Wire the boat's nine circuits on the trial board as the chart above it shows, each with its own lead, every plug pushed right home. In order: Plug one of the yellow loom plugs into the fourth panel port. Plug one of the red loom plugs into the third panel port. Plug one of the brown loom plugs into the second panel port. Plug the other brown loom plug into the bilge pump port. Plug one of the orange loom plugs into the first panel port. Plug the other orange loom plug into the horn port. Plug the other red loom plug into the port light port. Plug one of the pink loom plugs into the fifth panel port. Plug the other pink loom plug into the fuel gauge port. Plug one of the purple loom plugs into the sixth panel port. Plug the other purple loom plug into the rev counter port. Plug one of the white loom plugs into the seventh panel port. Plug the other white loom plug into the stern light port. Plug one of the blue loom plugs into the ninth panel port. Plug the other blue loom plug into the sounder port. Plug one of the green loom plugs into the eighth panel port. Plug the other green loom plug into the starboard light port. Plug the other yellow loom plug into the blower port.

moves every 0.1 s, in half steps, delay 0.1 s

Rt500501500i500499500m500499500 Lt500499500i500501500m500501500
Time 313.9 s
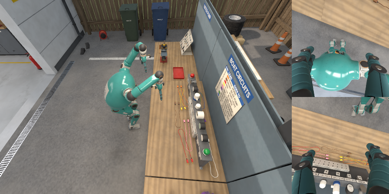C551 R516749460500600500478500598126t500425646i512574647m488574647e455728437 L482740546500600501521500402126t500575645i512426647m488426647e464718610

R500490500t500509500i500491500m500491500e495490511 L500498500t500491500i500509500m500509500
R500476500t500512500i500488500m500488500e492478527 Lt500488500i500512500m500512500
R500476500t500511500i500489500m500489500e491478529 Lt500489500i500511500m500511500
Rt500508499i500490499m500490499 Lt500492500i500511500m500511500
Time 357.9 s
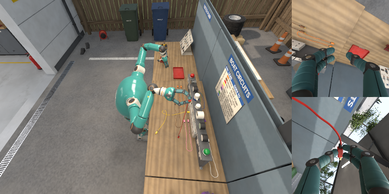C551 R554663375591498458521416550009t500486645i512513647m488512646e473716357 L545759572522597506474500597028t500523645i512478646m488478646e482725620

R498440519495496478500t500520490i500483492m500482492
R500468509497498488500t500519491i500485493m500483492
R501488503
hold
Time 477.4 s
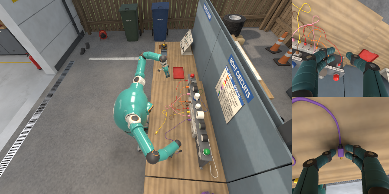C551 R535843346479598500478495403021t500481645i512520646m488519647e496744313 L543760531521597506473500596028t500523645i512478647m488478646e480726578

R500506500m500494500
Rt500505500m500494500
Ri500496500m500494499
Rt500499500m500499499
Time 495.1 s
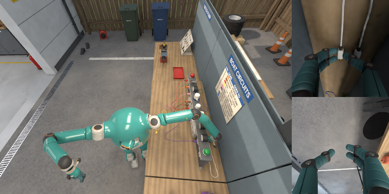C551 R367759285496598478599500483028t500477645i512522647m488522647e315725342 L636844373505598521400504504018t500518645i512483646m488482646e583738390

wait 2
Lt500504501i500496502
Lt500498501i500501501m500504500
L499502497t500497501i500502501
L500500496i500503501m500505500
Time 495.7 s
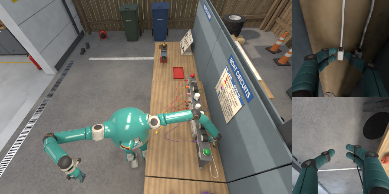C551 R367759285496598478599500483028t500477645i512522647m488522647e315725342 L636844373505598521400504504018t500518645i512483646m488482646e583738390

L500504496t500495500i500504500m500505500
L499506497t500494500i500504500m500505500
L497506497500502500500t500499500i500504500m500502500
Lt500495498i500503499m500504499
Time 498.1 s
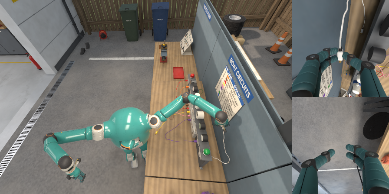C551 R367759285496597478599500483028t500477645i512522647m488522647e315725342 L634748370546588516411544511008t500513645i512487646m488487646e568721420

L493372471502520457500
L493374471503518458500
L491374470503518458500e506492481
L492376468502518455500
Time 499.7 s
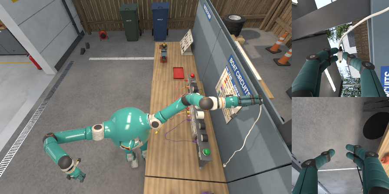C551 R367759285496597478599500483028t500477645i512522647m488522647e315725342 L629635346595473486530591527008t500513645i512487646m488487646e564705403

L495384467494510454500
L496394470495508456500
L496414474497508463500
L498438479499506473500
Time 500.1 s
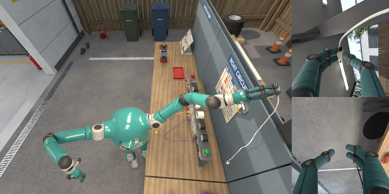C551 R367759285496597478599500483028t500477645i512522647m488522647e315725342 L628610340581443483559578522008t500513645i512487646m488487646e557697395

L501466487498504484500
hold
hold
Lt500474486i500522490
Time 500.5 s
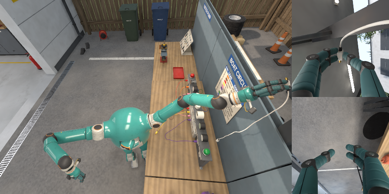C551 R367759285496598478599500483028t500477645i512522647m488522647e315725342 L628604338574436482567572520008t500513645i512487646m488487646e556695392

hold
L500500500
hold
hold
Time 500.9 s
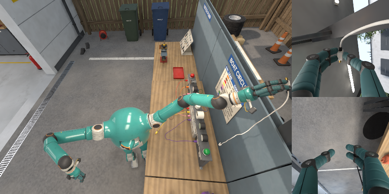C551 R367759285496598478599500483028t500477645i512522647m488522647e315725342 L628604338574436482567572520008t500513645i512487646m488487646e556695392

hold
hold
hold
hold
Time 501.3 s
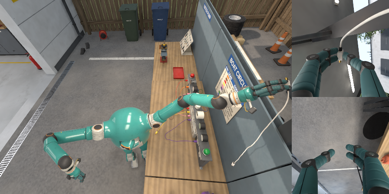C551 R367759285496598478599500483028t500477645i512522647m488522647e315725342 L628604338574436482567572520008t500513645i512487646m488487646e556695392

L461504498501508507500e507508518
L423506496501516513500e508510532
L406504495500518515500e499502532
L407504494500518515500
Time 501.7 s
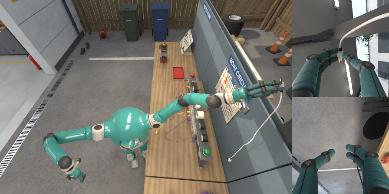C551 R367759285496598478599500483028t500477645i512522647m488522647e315725342 L617605337577440476564576515008t500513645i512487646m488487646e557697397

L403510492500522515500
L405518488502526516500e498502519
L401530491503532517500e509512515
L400544493505536518500e518520519
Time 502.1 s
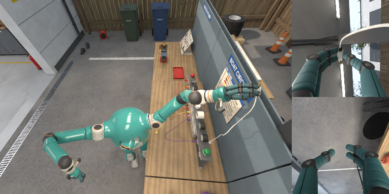C551 R367759285496598478599500483028t500477645i512522647m488522647e315725342 L596608334577449462556583504008t500513645i512487646m488487646e557697402

L401564496505544518500
L405580497507550518500
L413596494510554517500
L420600493511556516500
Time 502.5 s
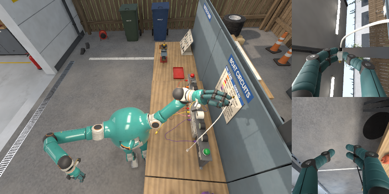C551 R367759285496598478599500483028t500477645i512522647m488522647e315725342 L574623332565461435544589490008t500513645i512487646m488487646e566707404

L422604494511558516500
L425608495512558516500
L435614504514554517500
L448620514519546517500
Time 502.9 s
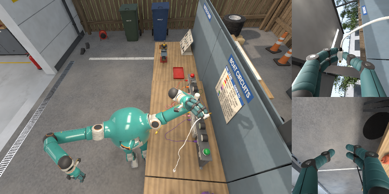C551 R367759285496598478599500483028t500477645i512522647m488522647e315725342 L556646331536472411527594482008t500513645i512487646m488487646e578724396

L473624527526534516500
L493624541531524514500
L507622549535516511500
L515618550535510509500e509548484
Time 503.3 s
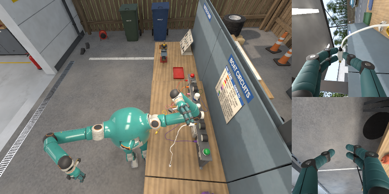C551 R367759285496598478599500483028t500477645i512522647m488522647e315725342 L550673337515492401513599494008t500513645i512487646m488487646e583739383

L516610549534508508500e510550511
L515604546532508508500e508550527
L512596542528508506500e505554542
L512590538528506506500e505560557
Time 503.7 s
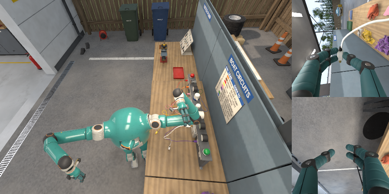C551 R367759285496598478599500483028t500477645i512522647m488522647e314725342 L553698348508515401508598516008t500513645i512487646m488487646e585752387

L512586536528506506500e501562566
L514592543528508506500e494572578
L517604551531508505500e483582593
L521610557533506504500e469586609
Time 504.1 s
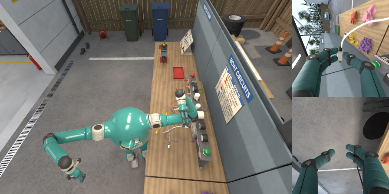C551 R367759285496598478599500483028t500477645i512522647m488522647e314725342 L555718357502534406505594534008t500513645i512487646m488487646e583768404

L523612563536506503500e454582619
L525612568538504499500e436574629
L526608570537504497500e419564633
L527606573536502494500e401544633
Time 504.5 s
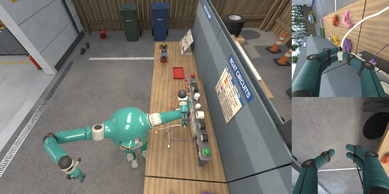C551 R367759285496597478599500483028t500477645i512522647m488522647e315725342 L560743372498557418506582557008t500513645i512487646m488487646e569784431

L528602576535502489500e393530623
L530602579536502488500e384516613
L531600577535500489500e386506594
L530602579536500488500e389498578
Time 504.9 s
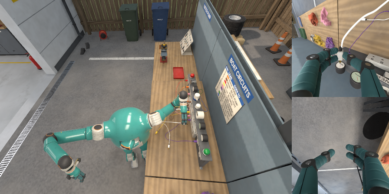C551 R367759285496598478599500483028t500477645i512522647m488522647e315725342 L566766389502576435512564576008t500513645i512487646m488487646e545789455

L530602579536500488500e392486566
L531602577536500488500e392472561
L532602576536500488500e397456555
L534602567532500486500e415462539
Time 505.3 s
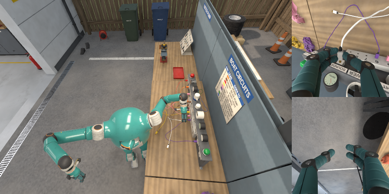C551 R367759285496598478599500483028t500477645i512522647m488522647e315725342 L572789407508590458516541590008t500513645i512487646m488487646e521784467

L536600553530500487500e450494513
L537600534525500489500e479528493
L539598515521500492500e497542483
L540594504517500492500t500475487i500522489m500523489e504542480
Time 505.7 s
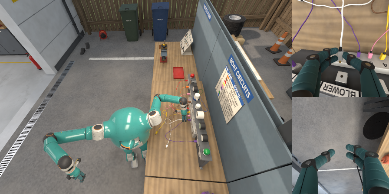C551 R367759285496597478599500483028t500477645i512522647m488522647e315725342 L579811418514596477518521596008t500513645i512487646m488487646e514787468

L537586497514500493500e510540478
L529570493511500494500
L523552493509500495500
L515530496
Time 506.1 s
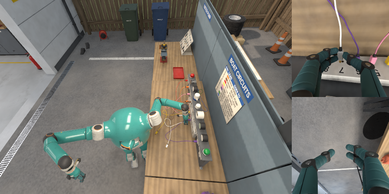C551 R367759285496598478599500483028t500477645i512522647m488522647e315725342 L586829418518597487519510598008t500513645i512487646m488488646e516794464

Lt500475487m500522489
Lt500481491i500517492m500517492
Lt500483492i500516493m500516493
hold
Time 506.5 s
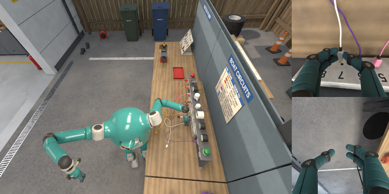C551 R367759285496598478599500483028t500477645i512522647m488522647e315725342 L587831418519597488519509598009t500513645i512487646m488487646e516795464

L503502499500496500500t500482492
L507506499502490501500
L509508500502488501500
L511506500499488502500
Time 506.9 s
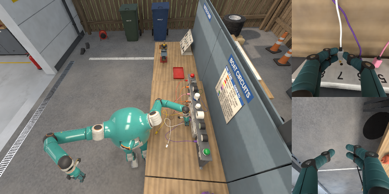C551 R367759285496598478599500483028t500477645i512522647m488522647e315725342 L588832418519598489514508599009t500514645i512487646m488488646e517795463

L513504501500490500500
L513502499500496500500
L514500498
L517498497
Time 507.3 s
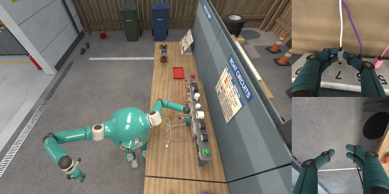C551 R367759285496598478599500483028t500477645i512522647m488522647e315725342 L591833418519598490509508599009t500514645i512487646m488488646e520796462

L523498497
L532500497t500481491
L537500497t500478489i500518491m500519491
L537500495t500476487i500520490m500521490
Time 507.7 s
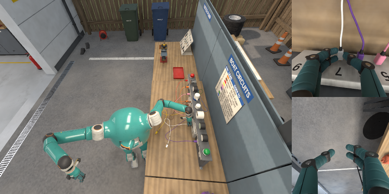C551 R366759285496598478599500483028t500477645i512522647m488522647e314725342 L595833418517598490510509599009t500514645i512487646m488488646e525795461

L533500495t500472484i500520491
hold
L523500497
L510502498e490510498
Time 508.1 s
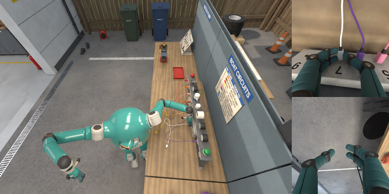C551 R366759285497598478599500483028t500477645i512522647m488522647e314725342 L595833418517598490510509599008t500513645i512487646m488488646e525795461

L501502498
L496500498
L501500498
L505500498
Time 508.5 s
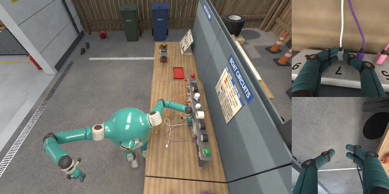C551 R367759285496597478599500483028t500477645i512522647m488522647e315725342 L595833418519598490510508599008t500513645i512487646m488488646e523796461

L508500497
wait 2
L505500498t500475486i500518492m500519491
L503500499t500488495i500508497m500509497
L503498499t500501500i500499500m500499500
L500492500t500502500i500498500m500498500
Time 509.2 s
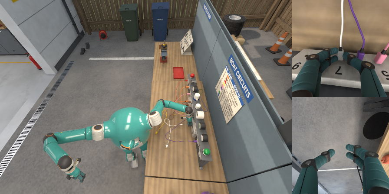C551 R367759285496598478599500483028t500477645i512522647m488522647e315725342 L595833418519598490510509599010t500514645i512486646m488487646e524796461

L488464503t500502500i500497500m500497500
L471430507t500503500i500497500m500497500
L448408508t500506500i500494500m500493500
L431398509t500506500e477456527
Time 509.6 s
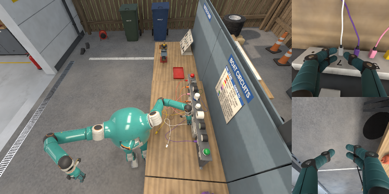C551 R367759285496598478599500483028t500477645i512522647m488522647e315725342 L589820419519598490509508599018t500519645i512483646m488483646e522789465

L422396509e475454526
L423402510t500502500i500498501
L432416509
L447436505
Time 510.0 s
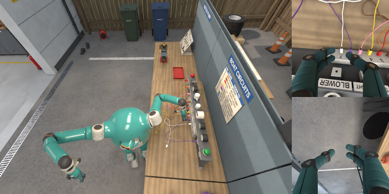C551 R367759285496598478599500483028t500477645i512522647m488522647e315725342 L573798420520597490509508599027t500523645i512479647m488479646e516779471

L469464501i500499500
Lm500499500
hold
L502500501
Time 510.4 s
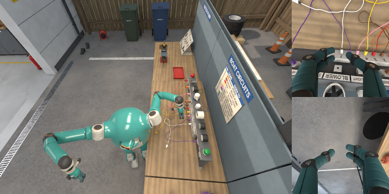C551 R367759285496598478599500483028t500477645i512522647m488522647e315725342 L569794420520598490509509599027t500523645i512478647m488478646e514775472

hold
B495501503
B486503507
B475505511
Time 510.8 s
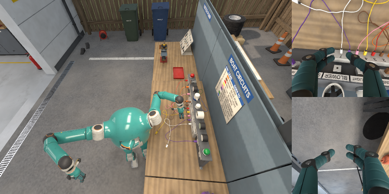C551 R368759285496598479599500484028t500477645i512522647m488522647e315725343 L569793423519598490508508599028t500523645i512478647m488478646e514775475

B465507516
B456509520
B449511524
B443512526
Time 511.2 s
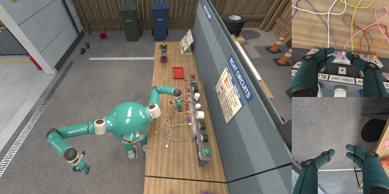C551 R374759300498598478599500490028t500477645i512522647m488522647e318725354 L567793449520598491503508600028t500523645i512478647m488478646e509775497

B439512528
B435512530
B433512531
B434512531
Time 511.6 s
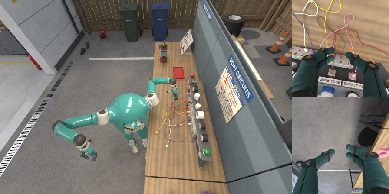C551 R382759323500598478600500499028t500477645i512522647m488522647e321725371 L561793489521598493494509599028t500523645i512478647m488478646e498775531

B435513530
B439512529
B443511527
B450510523
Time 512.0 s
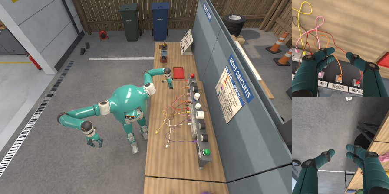C551 R387759346501597478600500507028t500477645i512522647m488522647e323725388 L551794527521598494485509598028t500523645i512478647m488478646e485775563

B457509520
B465507516
B476505511
B486503507
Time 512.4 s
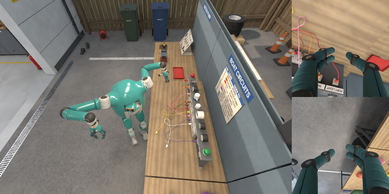C551 R389759359503597478599500512028t500477645i512522647m488522647e323725398 L544794548522598495480509598028t500523645i512478647m488478646e476775580

L501500494502500501500
hold
hold
hold
